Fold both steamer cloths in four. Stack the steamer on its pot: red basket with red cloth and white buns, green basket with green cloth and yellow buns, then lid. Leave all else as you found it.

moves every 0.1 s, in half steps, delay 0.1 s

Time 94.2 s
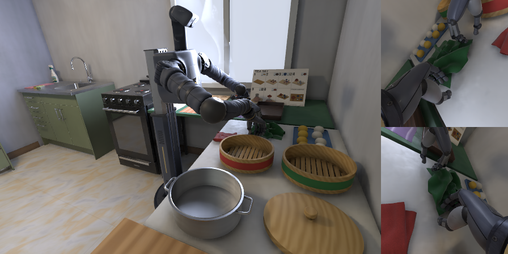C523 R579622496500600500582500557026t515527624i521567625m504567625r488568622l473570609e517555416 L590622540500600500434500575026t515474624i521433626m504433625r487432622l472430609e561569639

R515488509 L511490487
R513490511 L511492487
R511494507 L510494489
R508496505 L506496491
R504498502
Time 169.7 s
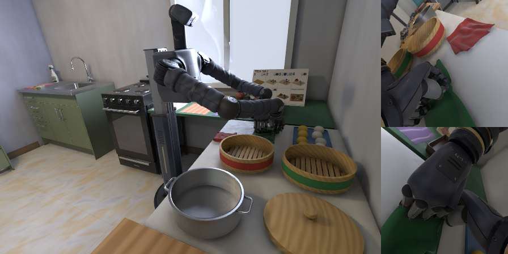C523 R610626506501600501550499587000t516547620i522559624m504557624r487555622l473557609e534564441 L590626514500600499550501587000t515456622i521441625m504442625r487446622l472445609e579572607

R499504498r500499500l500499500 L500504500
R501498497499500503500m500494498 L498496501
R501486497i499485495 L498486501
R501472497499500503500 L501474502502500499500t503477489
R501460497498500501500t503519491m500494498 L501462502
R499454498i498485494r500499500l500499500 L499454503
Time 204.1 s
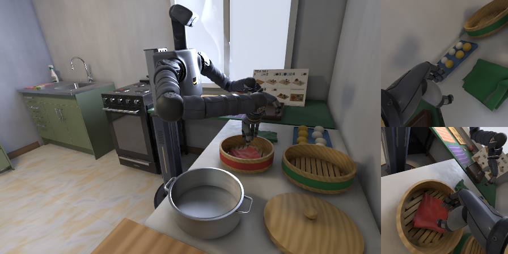C523 R555602443499600495513505599035t515522625i521572626m504572626r487572622l473574610e481545399 L610603521516598487425520563050t515486624i521421625m504420625r487420622l472418610e567579620

hold
hold
R507500507
R514498519502504499500
R524496532502506499500
R531496542502506499500
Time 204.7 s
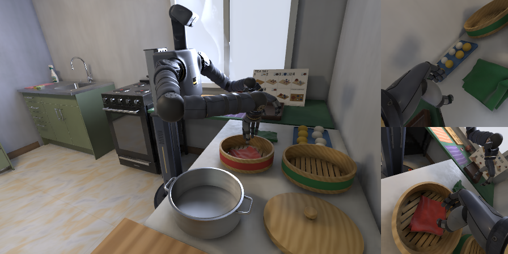C523 R556601446499600496515504599035t515522625i521572626m504572626r487572622l473574610e483545400 L610604521516598487425520563050t515486624i521421625m504420625r487420622l472418610e567579620

R539496551503508498500
R544496557504510500500
R545498559504512500500
R545498559503512498500e547506516
R544500557503512498500
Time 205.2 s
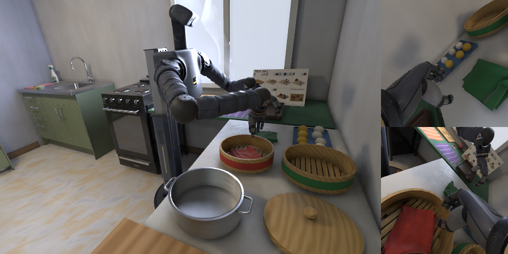C523 R567600460499600499524501597035t515522625i521572626m504572626r487572622l473574610e495549404 L610604521516598487425520563050t515486624i521421625m504420625r487420622l472418610e567579620

R543500556502512499500
R546502556500512500500
R549506557499512498500
R550516559501512497500
R551526556502514499500
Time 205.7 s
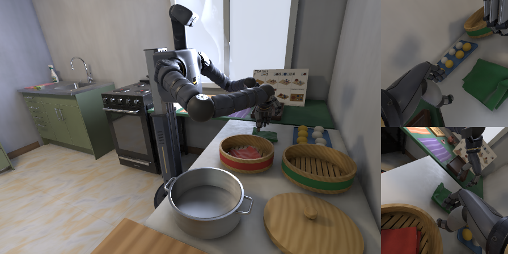C523 R580601475500600500534500594035t515522625i521572626m504572626r487572622l473574610e509552411 L610604521516598487425520563050t515486624i521421625m504420625r487420622l472418610e567579620

R545536550500512500500e547514535
R537540541499510498500
R525544529
R514546519
R506540510
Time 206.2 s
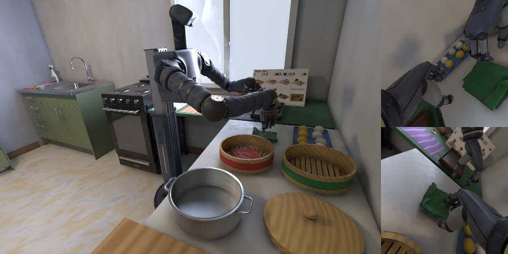C523 R590612486500600500542500591035t515522625i521572626m504572626r487572622l473574610e518557419 L610604521516598487425520563050t515486624i521421625m504420625r487420622l472418610e567579620

R503530505
R501516502
hold
hold
hold
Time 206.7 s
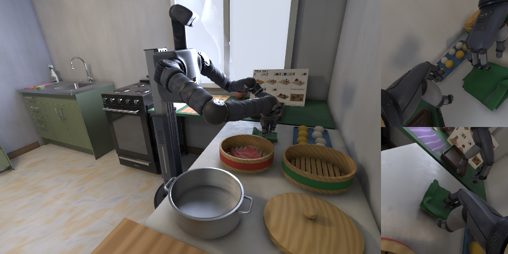C523 R591617488500600500542500591035t515522625i521572626m504572626r487572622l473574610e518559420 L610604521516598487425520563050t515486624i521421625m504420625r487420622l472418610e567579620

R500508500
R500518500
R500524500
R500522500
R500522500
R500520500
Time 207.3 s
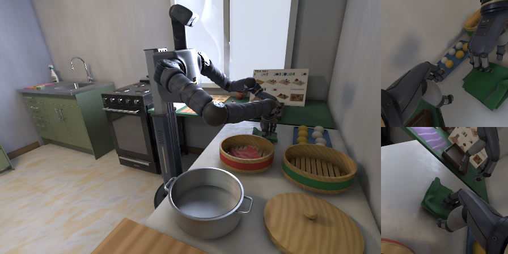C523 R591622488500600500542500591035t515522625i521572626m504572626r487572622l473574610e518562421 L610604521516598487425520563050t515486624i521421625m504420625r487420622l472418610e567579620

R500514500
hold
hold
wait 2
R500502500
hold
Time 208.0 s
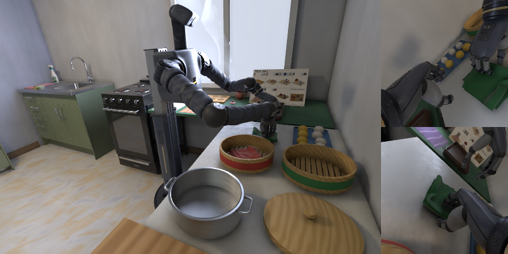C523 R591624488500600500542500591035t515522625i521572626m504572626r487572622l473574610e518563422 L610604521516598487425520563050t515486624i521421625m504420625r487420622l472418610e567579620

R500504500
R500504500
R500504500
R500504500t500503499i500497499m500499499r500493500l500493500
R498504501t500508498i500495499m500497499
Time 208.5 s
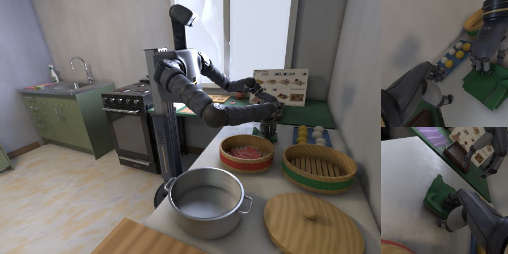C523 R591625487500600500542500591035t515522625i521571626m504572626r487572622l472574610e518563422 L610604521516598487425520563050t515486624i521421625m504420625r487420622l472418610e567579620

R498504501t500501500i500499500m500499500l500495499
Rt500503500i500498500m500499500
Rt501508499i500495499m500498500l500499500
Rt500499500i500500501m500500501
Rt500504499i500497500m500498500r500498500l500498500
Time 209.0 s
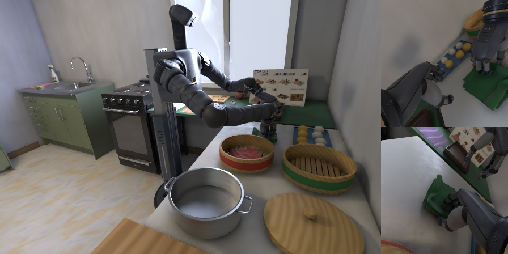C523 R591626488501600500542500591022t516531623i521566625m504568625r487565622l472567609e518563422 L610604521516598487425520563050t515486624i521421625m504420625r487420622l472418610e567579620

Rt500508498i500494499m500496499l500498500
R500504500t501513497i500493498r500498500
Rt501509498r500498500l500498500
Rt500502500i500498500m500498500r500498500l500498500
R499504498t499496502i500501501m500499501r500497500l500498500
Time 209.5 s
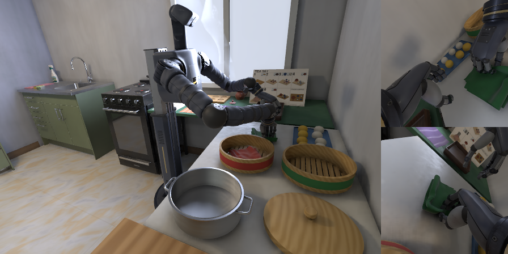C523 R591626488500600500542500591007t516540621i521560624m504564624r487562622l472564609e518563422 L610604521516598487425520563050t515486624i521421625m504420625r487420622l472418610e567579620

Rt499494502m500500501l500498500
Rm500500501r500498500l500498500
Rt500497501
Rt500497501i500502501r500502500l500502500
Rt500498501i500503501m500501501r500499500l501500500
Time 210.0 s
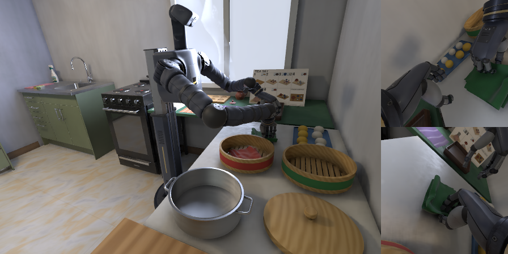C523 R591626488501600500542500591013t515534623i521560624m504563624r487560622l472562609e518563422 L610604521516598487425520563050t515486624i521421625m504420625r487420622l472418610e567579620

Rt500505499i500499500m500499500l500499500
Rt501512497i500496499m500497500
Rt501514495i500495498m500497499
Rt501510497i500495499m500497500r500499500l500499500
Rm500498500l500498500
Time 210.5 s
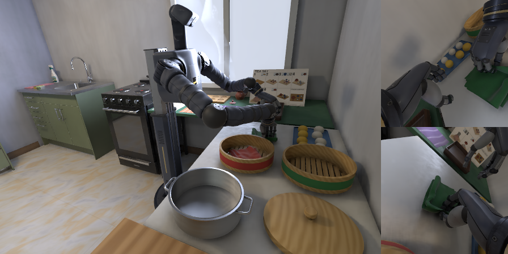C523 R591626488501600500542500591002t516542622i521558624m504560624r487558622l472560609e518564422 L610603521516598487425520563050t515486624i521421625m504420625r487420622l472418610e567579620

Rr500499500
R500504500t501507498i499495499m500498500r500498500
Rl500499500
Rl500499500
Rt501508497i500494498m500498499r500498500l500498500
Rt501509497
hold
hold
Rm500498500
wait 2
Rr500499499l500499500
Rm500498499
R500496500
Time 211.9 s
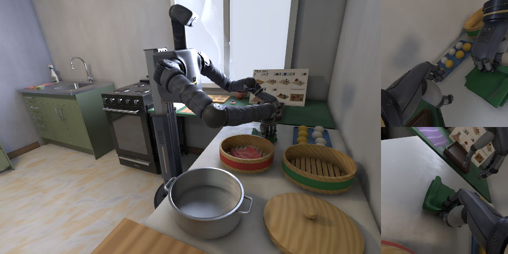C523 R591626488501600500542500591000t515542622i521557624m504558624r487554621l472556609e518563422 L610603521516598487425520563050t515486624i521421625m504420625r487420622l472418610e567579620

R501490502
R504478502
R506462506i500493498
R507450503
R507442500t501509497
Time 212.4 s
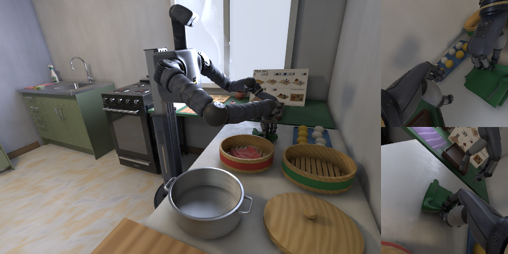C523 R592619488500600500542500591000t515543622i521557625m504558624r487554621l472556609e519560421 L610604521516598487425520563050t515486624i521421625m504420625r487420622l472418610e567579620

R509438495503502501500r500499500
R509434492504502500500
R512434488504504500500m500497499
R516436488506506499500l501499500e503470489
R518442487508506498500
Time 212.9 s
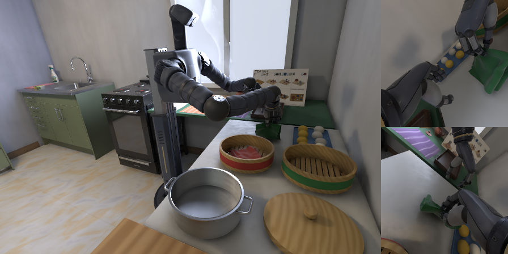C523 R595602486501600504545496589000t515543622i522557625m504558624r487553621l472556609e520554419 L610603521516598487425520563050t515486624i521421625m504420625r487420622l472418610e567579620

R520448483507506496500
R521456478507508496500t501510496
R524464474507508496500
R526472470508510498500
R532472464509512495500
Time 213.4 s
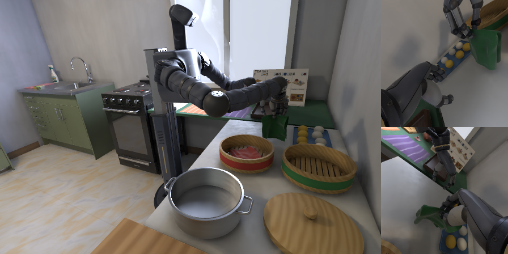C523 R601591480505599510551489585000t515543622i522557625m504558624r487553621l473555609e519550417 L610604521516598487425520563050t515486624i521421625m504420625r487420622l472418610e567579620

R538474458510512494500
R541478452509514492500
R540482450509514492500
R540486447507514493500
R540490447509514495500e503496501
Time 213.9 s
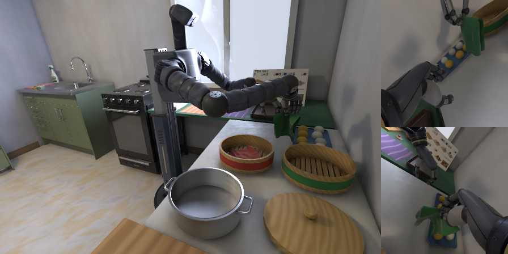C523 R612585468513598517560478577000t515543622i522557625m504558624r487553621l473555609e518551416 L610604521516598487425520563050t515486624i521421625m504420625r487420622l472418610e567579620

R540496450509514495500
R539498453507514493500
R538500455506512494500
R537502454506512494500
R537502454505512492500
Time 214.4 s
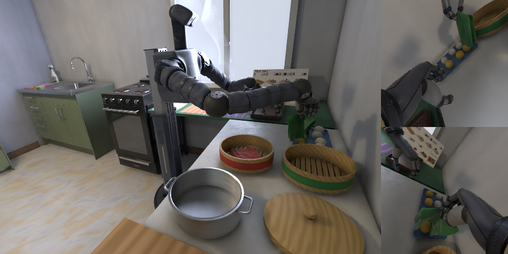C523 R622584455520595522567470568000t515544622i522557625m504557624r487553621l473555609e521551418 L610604521516598487425520563050t515486624i521421625m504420625r487420622l472418610e567579620

R537504454505512492500i499493498
R537502454506512494500
R536506452504514495500
R537508454503512493500i499492497m500498500r500499500
R537508456503512493500
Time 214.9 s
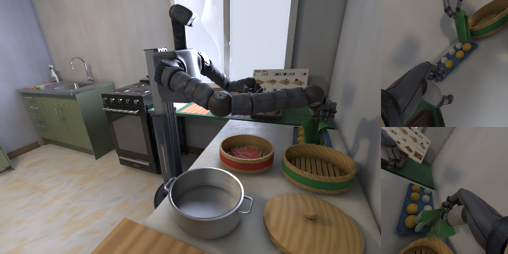C523 R633586443528593524572463559000t515544622i521557625m504556624r487553621l473555609e526552423 L610604521516598487425520563050t515486624i521421625m504420625r487420622l472418610e567579620

R533508459501510495500
R527508467502508496500l500499500
R519508477501506497500
R511506487501504497500
R505502492
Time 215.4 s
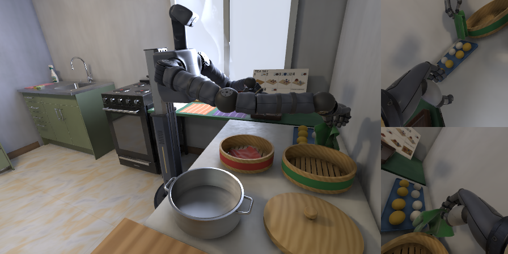C523 R639588435532592524575460553000t515544622i521557625m504556624r487552621l473554609e531551429 L610604521516598487425520563050t515486624i521421625m504420625r487420622l472418610e567579620

hold
hold
hold
hold
hold
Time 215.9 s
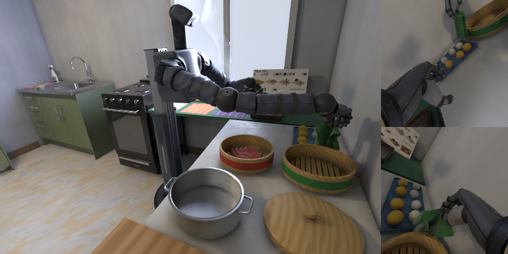C523 R639588435533591524575460553000t515544622i521557625m504556624r487552621l473554609e532551429 L610604521516598487425520563050t515486624i521421625m504420625r487420622l472418610e567579620

hold
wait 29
R498490501498502504500
R498478501494502506500
R496464500492504510500
R495456499489504513500e498458485
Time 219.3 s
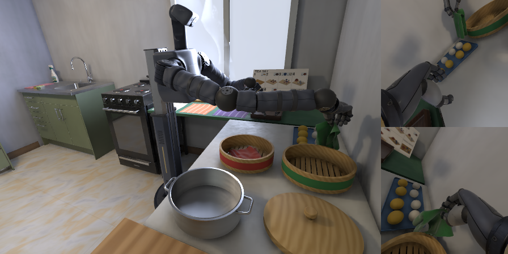C523 R639584435529594520577465553000t515544622i521557625m504556624r487552621l473554609e531548427 L610604521516598487425520563050t515486624i521421625m504420625r487420622l472418610e567579620

R495452499489506516500
R492458498488506519500
R489472493486506520500
R488484488486506520500
R486492481487508522500
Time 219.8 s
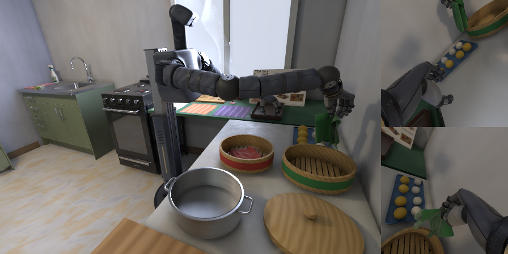C523 R636575433514599508584484551000t515544622i521557625m504556624r487552621l473554609e533537426 L610604521516598487425520563050t515486624i521421625m504420625r487420622l472418610e567579620

R481494472487508522500
R477494462486508523500
R474496457486508523500
R474498457489508521500
R475498459492508517500
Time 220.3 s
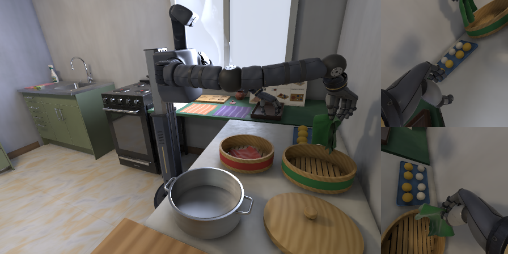C523 R629574423494600497589507545000t515544622i521557625m504556624r487552621l473554609e535530429 L610604521516598487425520563050t515486624i521421625m504420625r487420622l472418610e567579620

R482498467492506514500
R487498475495504510500
R493500488497502507500
hold
hold
